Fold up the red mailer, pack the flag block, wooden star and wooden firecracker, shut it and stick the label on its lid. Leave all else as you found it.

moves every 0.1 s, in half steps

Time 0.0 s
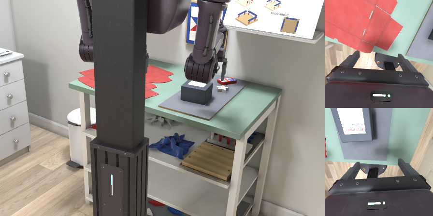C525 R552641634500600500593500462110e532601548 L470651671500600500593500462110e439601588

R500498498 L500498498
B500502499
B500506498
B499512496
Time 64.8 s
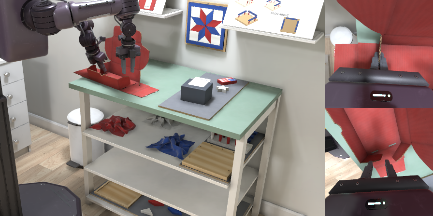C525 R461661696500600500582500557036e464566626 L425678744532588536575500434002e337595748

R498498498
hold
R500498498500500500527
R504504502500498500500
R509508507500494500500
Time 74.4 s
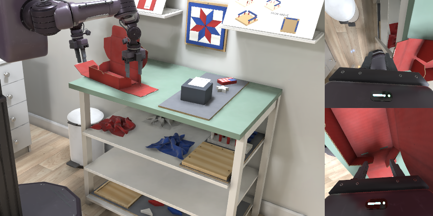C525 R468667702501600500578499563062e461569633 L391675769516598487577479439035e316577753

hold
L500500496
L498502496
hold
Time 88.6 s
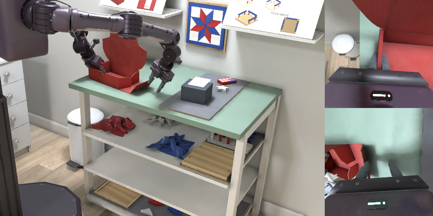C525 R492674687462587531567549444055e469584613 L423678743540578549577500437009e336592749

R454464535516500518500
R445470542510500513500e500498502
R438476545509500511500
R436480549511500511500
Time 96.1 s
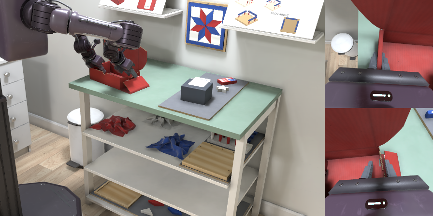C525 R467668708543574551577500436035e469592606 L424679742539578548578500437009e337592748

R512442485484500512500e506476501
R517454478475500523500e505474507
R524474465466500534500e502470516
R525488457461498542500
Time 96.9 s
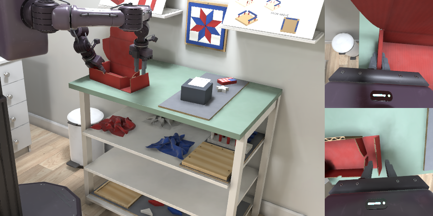C525 R476659693495600506577508437035e469577615 L424679743539578548578500437009e337592748

R505492491491500511500e495484528
hold
hold
hold
hold
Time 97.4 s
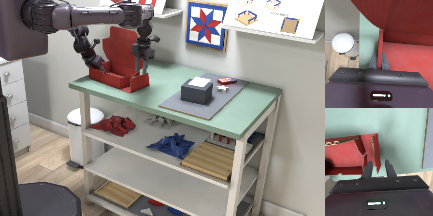C525 R477659692492600505577509437035e468575618 L424679743539578548578500437009e337592749

R496498500
hold
R496498500
hold
hold
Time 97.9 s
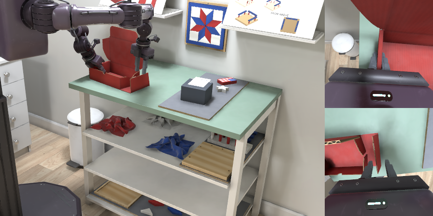C525 R476658692492600505577509437035e468575618 L424679743539578548578500437009e337592749

R499502510509500477500e501486490
R498504518518498454500e507482473
R494504519523496446500e505490476
R494508519522498450500e501502490
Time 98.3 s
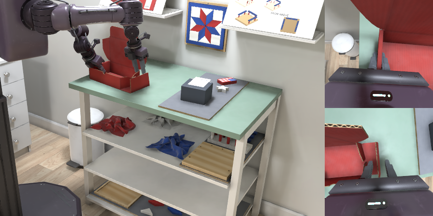C525 R476660695524596517578492438035e469572614 L424679743539578548578500437009e337592749

R497524512516498464500e504526498
R502538504511498477500
R504550497505500489500
R505546495
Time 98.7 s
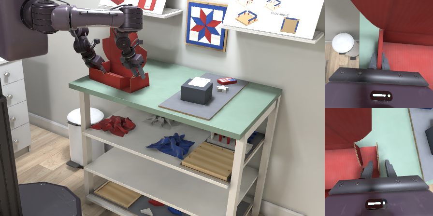C525 R477669696538589524577484438035e469578613 L424679743539578548578500437009e337592749

R500528496
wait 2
R498498500
R500498500500500500465
hold
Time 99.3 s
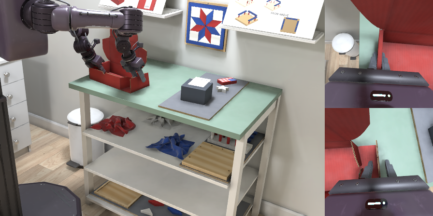C525 R477671696538589524577484438035e469580613 L424679743539578548578500437009e337592749

hold
hold
hold
hold
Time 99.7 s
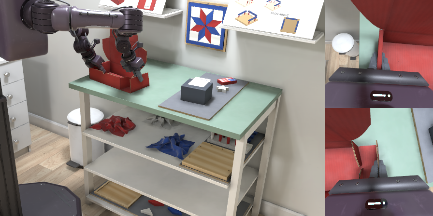C525 R477671696538590524577484438003e469580613 L424679743539578548578500437009e337592749

hold
hold
R498496500
R496482503498500498500
R489466507497500496500
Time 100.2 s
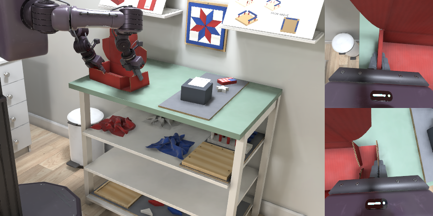C525 R477668697538589523577483438002e469579613 L424679743539578548578500437009e337592749

R482460512497500496500
R478464515497500496500
R474466519498500496500e492482535
R467470522500500498500
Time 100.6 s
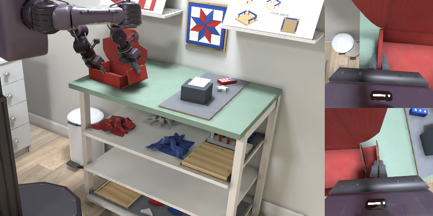C525 R473661699543588520576477439003e468575619 L424679743539578548578499437009e336592749

R465474526500500498500
R462480528498500498500
R462486528498500498500e478484546
R463492526500500498500e476474546
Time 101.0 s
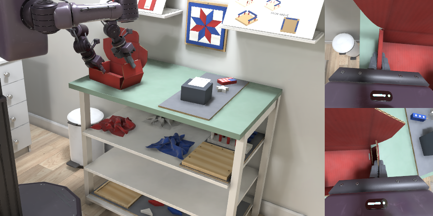C525 R466657705546587517575473440003e464572629 L424679743539578549578500438009e337592749

R474498517
R491504505
R514510488502500500500
R527516475498500498500
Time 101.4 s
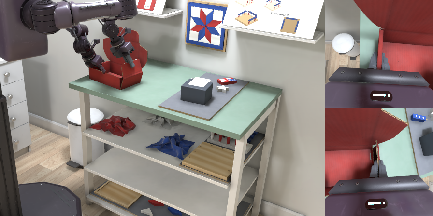C525 R467657704546587517575472440003e463570631 L424679743539578549578500438009e337592749

R531524474498500496500
R529526475498500496500
R516518486
R505506495
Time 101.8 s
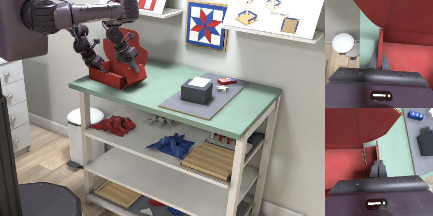C525 R472661700548586516574469441002e465572627 L424679743539578549578500437009e337592749

hold
hold
R498498500500500498538
hold
hold
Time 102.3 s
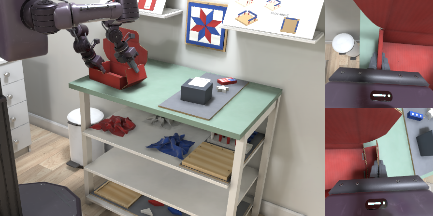C525 R472661700549586515574468441008e464572628 L424679743539578549578500437009e337592749

hold
hold
hold
hold
hold
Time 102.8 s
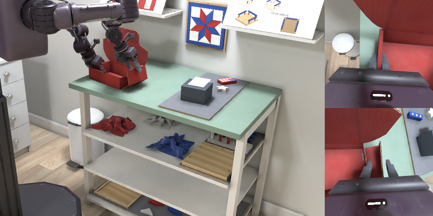C525 R472661700549586516574469441040e464572628 L424679743539578549578500437009e337592749

R496486500
R491464505e495478507
R487450510e488454515
R485446510e481440520
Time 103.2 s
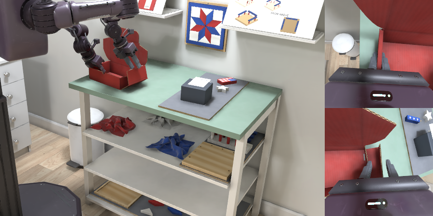C525 R470655702549586516574469441040e463566629 L424679743539578548578500437009e337592749

R498458498503502512500e498452486
R525482477506504535500e526482431
R543504461508504553500e542522398
R547514459511502560500
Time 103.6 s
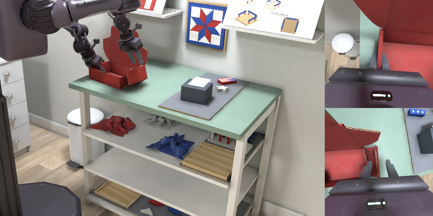C525 R474650698528594518578488438040e467562616 L423679743539578548578500437009e337592749

R542522467511498562500
R533530478513494562500
R526538485513494562500
R524540483513492562500
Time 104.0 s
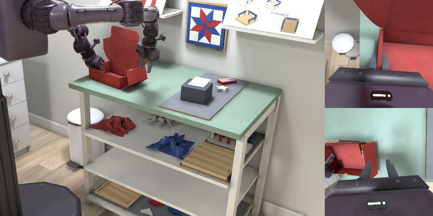C525 R482657693482595527575531441040e471571605 L424679743539578548578500437009e337592749

R518528488512494548500
R507510495
R498500500502500504500
hold
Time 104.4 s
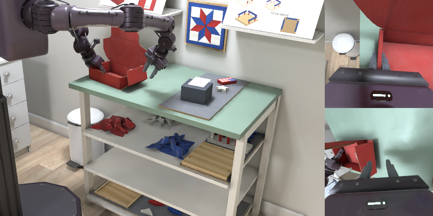C525 R485660691461587532568550446040e470576609 L424679743539578548578500437009e337592749

hold
R487518507505500507500
R478536514510500515500
R467534520512500518500
